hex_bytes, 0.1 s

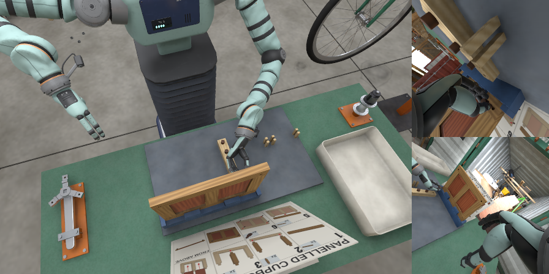R -311 547 320, 11 98 -16, 59 -19 -78, 70, tips 13 -2 105, 20 81 105, 6 80 105. L 111 752 255, 34 15 -93, 92 -26 29, 6, tips 13 -30 104, 20 -47 105, 6 -50 105. Base. Camera 832, -1 89 46, 100 2 0

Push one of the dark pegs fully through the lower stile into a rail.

8008008008008008002058008008008008008008008008007FB800805800800800FFF800800800800800800800800800800800800
